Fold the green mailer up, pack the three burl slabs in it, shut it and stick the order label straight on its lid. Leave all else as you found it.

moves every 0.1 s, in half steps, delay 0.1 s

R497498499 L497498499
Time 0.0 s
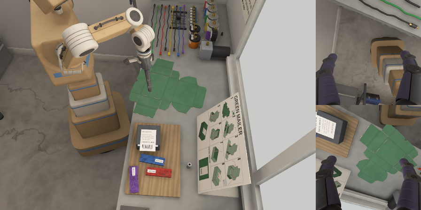C557 R491698419500600500469500595126t500426646i500574647e439626397 L465726593500600500531500405126t500575646i500426647e411646600

hold
hold
R496496502
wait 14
R497500506501494497500t500501500i500499500 L497496495501500497500t500499500i500501500
R492506543503466494500t500512500i500488500 L508482464501500488500t500488500i500512500
R488510584505436488500 L518466429499502478500
R485514606506418485500t500511499i500489499e522512502 L523458408500502470500t500489500i500511500
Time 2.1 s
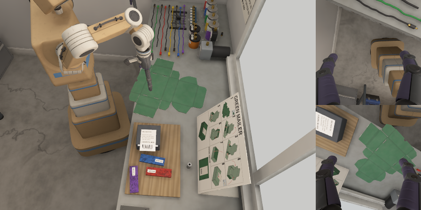C557 R491699425503600501455500589118t500432647i500567647e439626397 L467724588505600500531499405118t500568647i500433647e409645600

R485516608508414485500t500507499i500490499e537522501 L525458407499502469500t500496501i500503501
R487516607509414486500t500506500i500489500e541524505 L526460409497502470500t500490502i500520502
R487516607510414485500t500505500i500488500e544524515 L525458407498502471500t500501499i500503499
R488516609510412485500t500506500i500488499e548526522 L524458405498502471500t500501499
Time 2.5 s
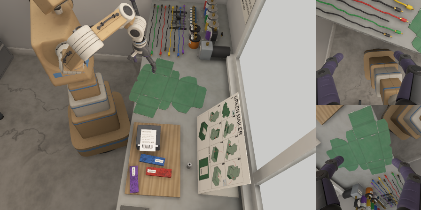C557 R489702444509599508416504554097t500442646i500555646e444629397 L472717571524597500529493404101t500560647i500442648e408642598

R487514607509410484500t500507500i500488495e543518529 L523460412498502471500t500502499i500497499
R488512595506408478500t500508500i500488489e539518529 L513476445498502480500i500496499
R487510582503406471500t500508500i500487485e528514523 L503488480
R490510567500406466500t500508497i500493491e516508517
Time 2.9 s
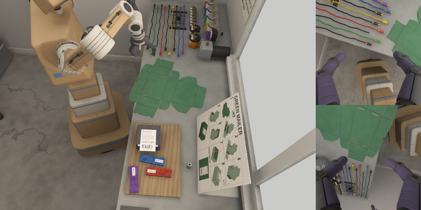C557 R487706466512597519401514494073t500450646i500539642e452633403 L477710554541591499526487404099t500559647i500444647e410638592

R491508559501406463500t500508493i500496494e513506511
R490508553500404462500t500508490i500498498e521516505
R491506550500406462500t500511487e522520504
R494506551500404462500t500512495i500494498
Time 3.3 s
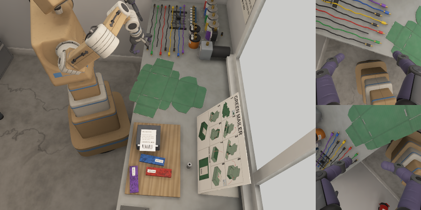C557 R486708479520593529432535435054t500461640i500531631e455634405 L477709554541591499526487404100t500559647i500442646e409638592

R494506549499412464500t500499501i500500499
R496502530499444478500t500499499i500501500
R496500509500478491500t500499496
Rt500505497i500493498
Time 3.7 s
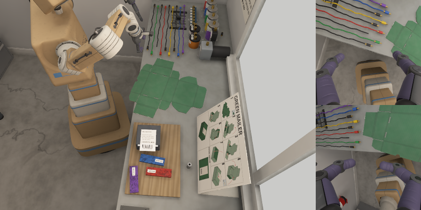C557 R486710488521589540489543410046t500466635i500529630e458636407 L477710554541591499526487404100t500559647i500442646e409638592

R497498499t500510498i500483493
Rt500501499i500501501 L497498499
Ri500507502
R496496500t500495499 L496498500
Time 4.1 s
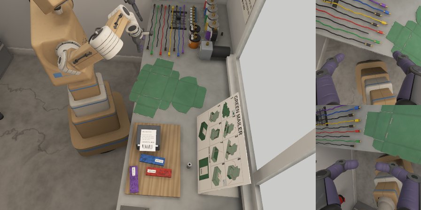C557 R486710488520589541490543410033t500472631i500522628e458636406 L477710554541591499526487404100t500559647i500442646e409638592

R496494500 L496496500
hold
hold
hold
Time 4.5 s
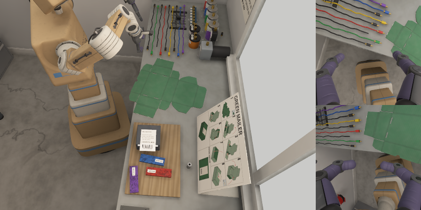C557 R485709488521589541490543410045t500469630i500530630e458636406 L477709554541591499526487404100t500559647i500442646e409638592

R496502500 L497502499
R496514500e504518503 L497514499e512530505
R498532501e504536503 L498532501e519558510
R500548500e505548502 L498548501e520574512
R498554501e506548503 L498554501e522574511
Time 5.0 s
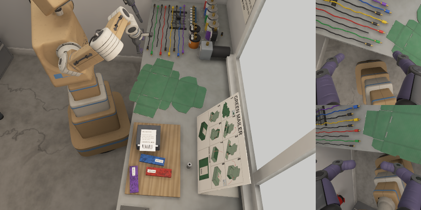C557 R485715488520589541490543410045t500469630i500530630e458642407 L477714554541591499525487404100t500559647i500442646e412647594

R496550500e505546502 L496552500e521570509
R496540502e504542503 L496542500e516560505
R497538499e501542502 L496540500e514560504
R497538499e501542502 L497538499e515560503
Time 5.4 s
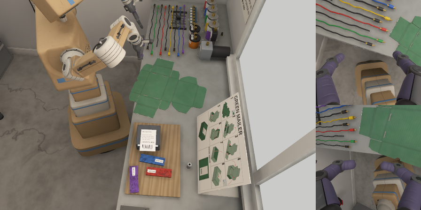C557 R485724488520589541490543410045t500469630i500530630e459649407 L477724554541591499526487404100t500559647i500442646e415658596

R497532499e498540501 L497530499e514558501
Re497526499 L497514499e511542499
hold
R496496500
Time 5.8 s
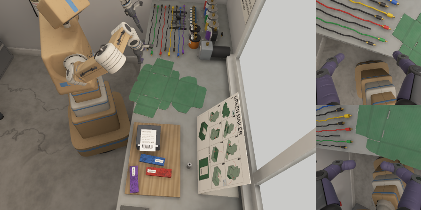C557 R485731488520589541490543410045t500469630i500530630e458656406 L477731554541591499526487404100t500559647i500442646e417669597

hold
hold
hold
B501501496
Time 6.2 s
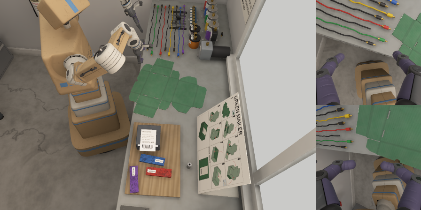C557 R485730488521589541490543410045t500469630i500530630e458656406 L477730554541591499526487404100t500559647i500442646e417669596

B502502485
B503503472
B505505459
B506507447
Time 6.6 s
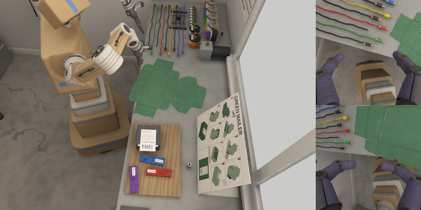C557 R485730485522589540486543411045t500469630i500530630e455656404 L480730551541591497522487403100t500559647i500442646e422669596

B508508437
B509509430
B510509425
L498498501 B510510421
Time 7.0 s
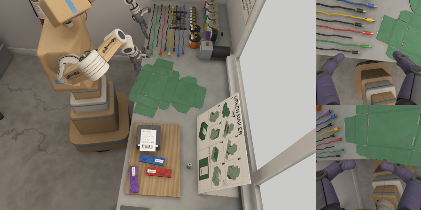C557 R485731468530589535469543415045t500469630i500530630e436656394 L492730534540591489502487401100t500559647i500442646e447669588

B510510421
B509510424
B508508431
B508507438
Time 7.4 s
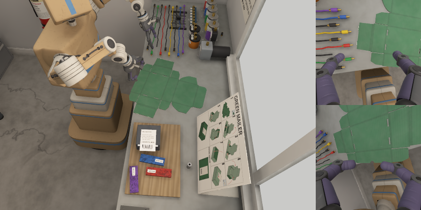C557 R480731452536589528453543423045t500469630i500530630e421656390 L501730515537591481482487402100t500559647i500442646e465669579

B507507447
B505506457
B503504472
B502502486
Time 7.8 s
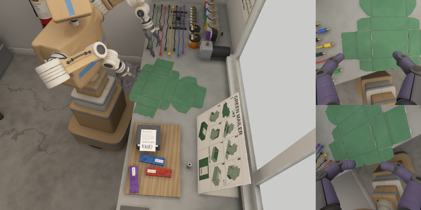C557 R474731439540589522441543432045t500469630i500530630e404656388 L505731498533591475466487407100t500559647i500442646e481669567

hold
hold
hold
hold
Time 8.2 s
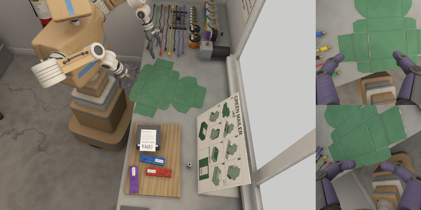C557 R474731438540589521440543433045t500469630i500530630e404656388 L505730497533591475465487407100t500559647i500442646e482669566

R497496499
R500494491499502498500
R500490479498506496500
R499484464498512496500
R498478449495516496500e469490494
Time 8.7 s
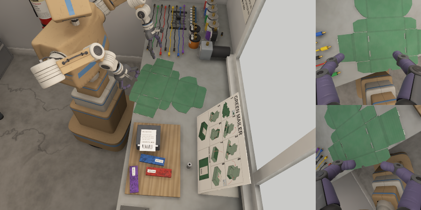C557 R474730436542589520439544434045t500469630i500530630e403656387 L506730497533591475465487407100t500559647i500442646e482669566

R496474434494518494500e459486495
R492468422495522491500e450488491
R486464412497526490500e442494486
R481462406497530490500e438498486
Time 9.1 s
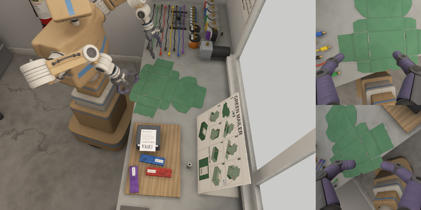C557 R474725423547587512433545441045t500469630i500530630e394654385 L505730497533591475465487407100t500559647i500442646e482669566

R474460401500532491500e431502485
R464462399501534490500e423508485
R457464398505534488500e420514482
R449472402509534488500e419526480
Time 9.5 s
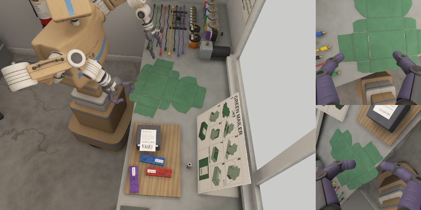C557 R469717402555584501425550457045t500469630i500530630e378655381 L505730497533591475465487407100t500559647i500442646e482669566

R444480410512534489500e420534482
R441492420517532489500e423546480
R442502434521530489500e429556477
R448512451524524489500e440564478
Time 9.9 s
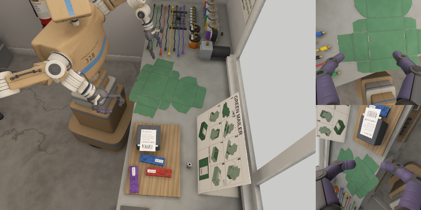C557 R458714383561579496422560481045t500469630i500530630e360663377 L505730497533591475465487407100t500559647i500442646e482669566

R458522468526518493500e454568477
R468532488528512494500e468576474
R481536506528506494500e481580474
R492540523528500494500e497582474
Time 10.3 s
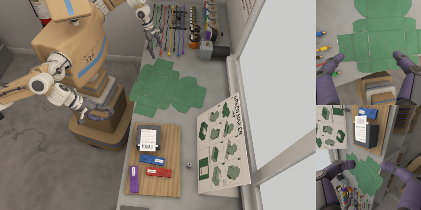C557 R449719375567574504426567506045t500469630i500530630e348683370 L505730497533591475465487407100t500559647i500442646e482669566

R503538539526492497500e517576473
R513534554522486499500e532570471
R520528566518480499500e544562472
R522522574514478501500e555552475
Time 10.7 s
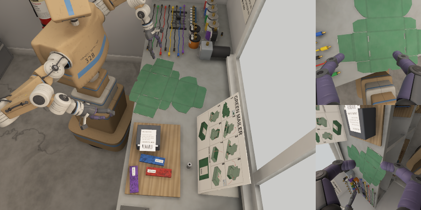C557 R450726382568570519427567513045t500469630i500530630e350694366 L505730497533591475465487407100t500559647i500442646e482669566

R522516579510474501500e566540478
R520512580505472504500e572530482 Le499500498
R519506576497472504500e573514488
R514502577491470505500e577496490
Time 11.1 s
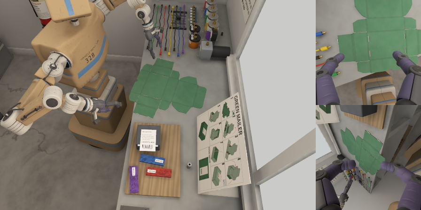C557 R455731398563569536425566506045t500469630i500530630e362703362 L506730497533591475465487407100t500559647i500442646e482669567

R509502568488472507500e573484497
R505500556485476506500e564474500
R502500546481478506500e561466503
R498498535479480507500e553460505
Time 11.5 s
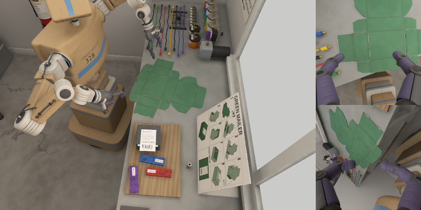C557 R457732411552575541423562485045t500469630i500530630e376700360 L505731497533591475465487407100t500559647i500442646e481669566

R495500525479484507500e544458510
R496498518478488505500e535456511
R495498512478490505500e529456512
R494498506480492504500e525462514
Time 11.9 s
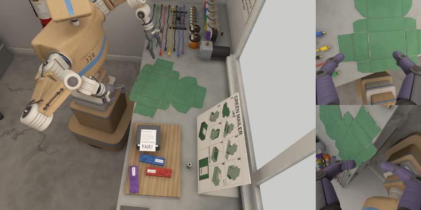C557 R457733417543584534423554466045t500469630i500530630e387689363 L505731497533591475465487407100t500559647i500442646e481669566

R495496503481494503500e520466512
R496496500483496502500
R495496498488498502500e512478509
R496496500492498502500
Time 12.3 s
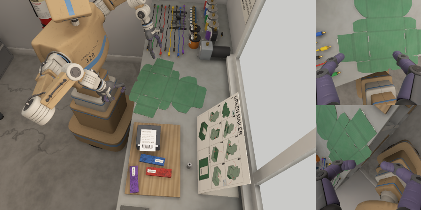C557 R456733417540588525423547456045t500469630i500530630e390683365 L505730497533591475465487407100t500559647i500442646e481669566

R497496499494498501500
hold
hold
R510522544e528478514 L507538487504498498500e502504474
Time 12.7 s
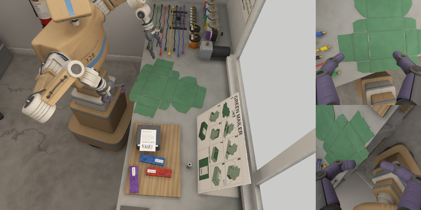C557 R455733416539589522423545454045t500469630i500530630e390682366 L505730497533591475465487407100t500559647i500442646e481669566

R522546588e567470532 L513578470510496497500e500504445
R530560606 L521598464512494496500e497508427
R530562606 L521596464512494496500e501524422
R528560607502502499500 L518594465510496497500e507544425
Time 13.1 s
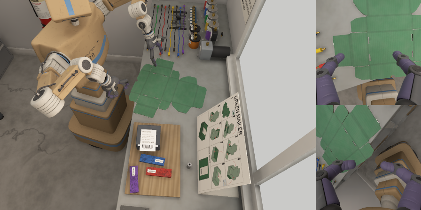C557 R460741429539590521423544454045t500469630i500530630e402678371 L508744492535592481467493406100t500559647i500442646e481669557

R528558610 L515590469507496496500e509554432
R528560610 L510582481505498497500
R528560610 L503568489
R528560607 L499554498501500497500
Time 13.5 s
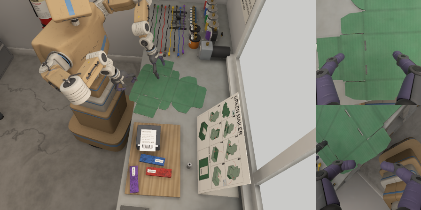C557 R466754451539590521423544454045t500469630i500530630e425678387 L512762485536592488470500405100t500559647i500442646e482679544

R527558604 L498542501
R516536567 L496530502502498499500
L496524502
L496524500t500499500
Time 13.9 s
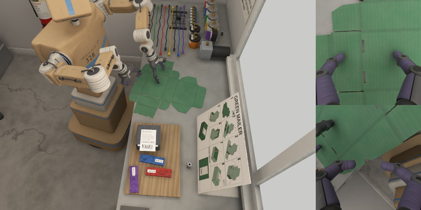C557 R472765469539590521423544454045t500469630i500530630e440685405 L512771485538592488470500405101t500559646i500442646e483684541

L496524502
Li500501501
R501498502 Li500502502
R501504502
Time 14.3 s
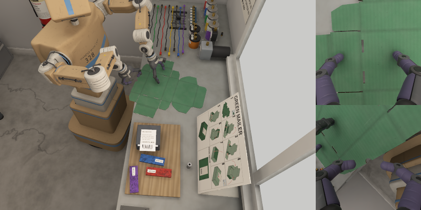C557 R472765470539589522423545455045t500469630i500530630e440685405 L512771485538592488470500405101t500558646i500441645e483684541

R500534500
R504562498 Li500503502
R515556494e509540500 Lt500501501
R527526492e502520495
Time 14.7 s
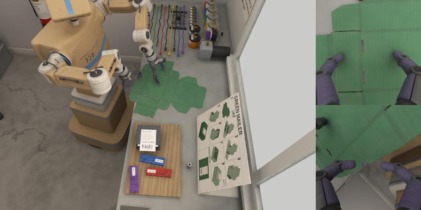C557 R473774469539590522423544455045t500469630i500530630e442693405 L512771485538592488470500405101t500558646i500441646e483684541

R526488493501496497500
R519460497500490496500t500502500i500498500 Li500503502
R515446499500480491500i500494498
R516444500501472488500t500508498i500484494 Li500504502
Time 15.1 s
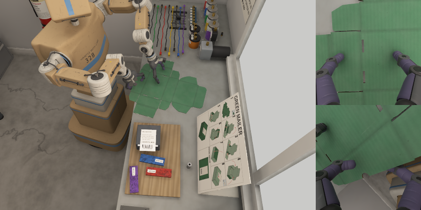C557 R477773468540589523425546452046t500469630i500532631e441692403 L512771485538592488470500405101t500558646i500441646e483684541

R521448498503464485500t500511496i500477490
R527454495504460482500t500507497i500482492
R535462490500458479500t500507498i500483492
R539472484497458481500t500500501i500493498
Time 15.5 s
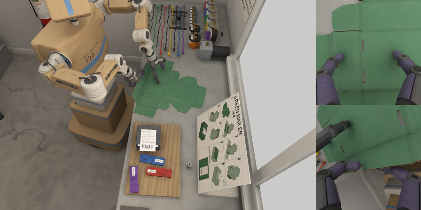C557 R481763468542585533443553437023t500479627i500519627e436690395 L512771485538592489470500404101t500559646i500441647e483684541

R540486478492466489500t500509497i500486495
R539502475485476497500t500508498i500490498 Li500504501
R533512473478482501500t500497503i500511508 Lt500500501i500503501
R528518471474486503500i500518510 Lt500496501i500507501
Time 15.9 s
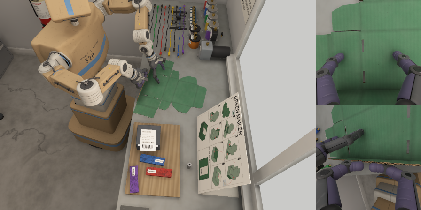C557 R488761464540583538464553423004t500486625i500507623e434690391 L512771485539592489470500404101t500558646i500441647e483684541

R522522472475490504500i500522510 Lt500491501i500513501
R517522477478492505500i500517506
R510514485486496503500 Lt500493501i500511502
R501506490496498500500t500497500i500517504 Lt500495501i500509502
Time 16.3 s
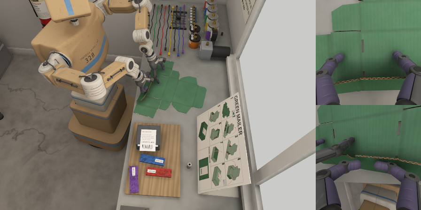C557 R493765458534590527469538413023t500479630i500518630e437688398 L512771485538592488471500404101t500558646i500441646e483685541

R480492493509494500500t500494501i500521504 Lt500496501i500507502
R458482493520488503500t500496500i500521504e465502444 Lt500497500i500505501
R441482496524484503500t500494501i500520502 Li500504501
R436486498524486503500t500496500i500513500 Lt500498500i500504501
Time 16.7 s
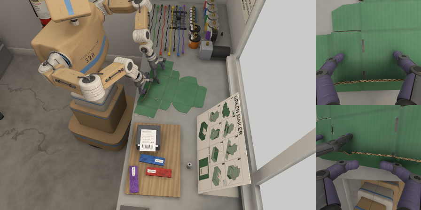C557 R489763457532589532473541413041t500474630i500532632e434688393 L512771485538592489471500404101t500558646i500441646e483684541

R433496502524490503500i500507499 Li500504501
R437504502520492503500i500501499 Lt500499501i500503501
R458504502513496502500i500491499
R483500502i500488499
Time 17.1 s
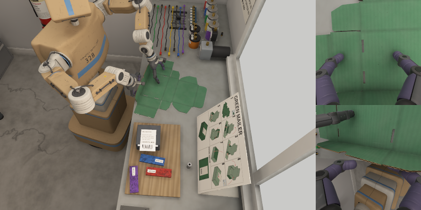C557 R476763457528583548479554418056t500470630i500543632e425692381 L512771484538592489471500404101t500558645i500441645e483685541

Ri500488499
hold
Lt500499501
hold
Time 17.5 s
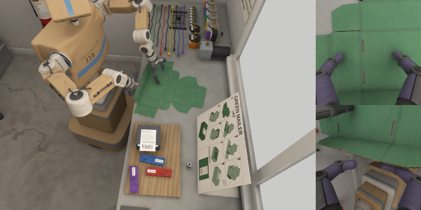C557 R474763457527582550479556420044t500470630i500531631e424693379 L512771484538592488471500404101t500558645i500441645e483684541

R497498499
R490504481503498501500 Li500502502
R484508461504496503500
R495504453504494503500
